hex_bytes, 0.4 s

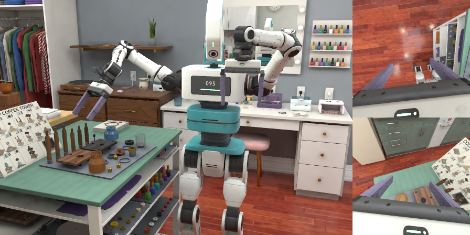R -426 373 1475, -50 73 -46, -68 0 74, 128. L 250 278 1279, 0 100 0, -95 0 30, 128. Base. Camera 654, 0 25 97, 100 0 0

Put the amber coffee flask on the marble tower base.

80080080080080080000080080080080080080000069F8017DA
